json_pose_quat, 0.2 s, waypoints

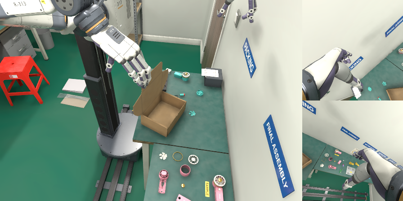R 379 -472 607, 0 0 -100, 100 0 0, 96, tips 15 -12 123, 21 106 124, 4 106 125, -13 107 122, -28 104 102. L 624 -36 625, 0 0 -100, -100 0 0, 88, tips 15 12 123, 18 -105 124, 4 -76 121, -13 -85 122, -27 -94 107. Base. Camera 594 -854 965, -24 64 -73, 93 36 1
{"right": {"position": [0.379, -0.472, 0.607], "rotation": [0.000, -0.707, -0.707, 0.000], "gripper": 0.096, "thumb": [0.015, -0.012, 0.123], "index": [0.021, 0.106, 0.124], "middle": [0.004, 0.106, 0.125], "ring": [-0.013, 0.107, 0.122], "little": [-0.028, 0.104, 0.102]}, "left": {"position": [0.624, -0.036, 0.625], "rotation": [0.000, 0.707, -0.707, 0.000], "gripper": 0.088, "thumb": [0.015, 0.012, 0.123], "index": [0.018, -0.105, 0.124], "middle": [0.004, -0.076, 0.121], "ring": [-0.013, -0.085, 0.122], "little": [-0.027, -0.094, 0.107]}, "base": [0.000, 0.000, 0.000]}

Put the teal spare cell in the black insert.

{"left": {"gripper": 0.072, "index": [0.016, -0.106, 0.124], "middle": [0.006, -0.044, 0.078], "ring": [-0.010, -0.040, 0.073], "little": [-0.021, -0.038, 0.071]}}
